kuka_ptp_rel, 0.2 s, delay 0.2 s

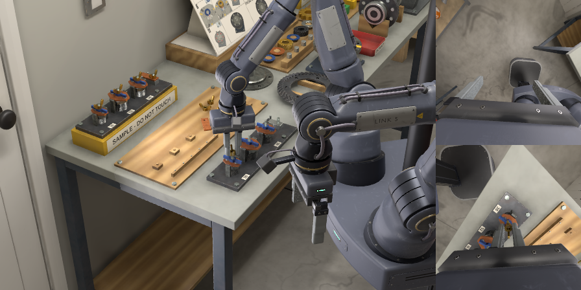R joints -10 16 -17 122 -23 42 -78, 359 -259 86, 0 0 -100, 100 -2 0, 16. L joints 1 -5 5 99 -20 87 6, 343 285 309, 0 0 -100, 0 -100 0, 110. Torso joints 520. Base. Camera 718 1267 1210, -17 -80 -58, -98 21 -1

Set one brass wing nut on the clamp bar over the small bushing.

R: PTP_REL {A1 0.22, A2 0.62, A3 -0.05, A4 0.16, A5 -0.08, A6 -0.82, A7 0.06}
R: GRIP(0.0)
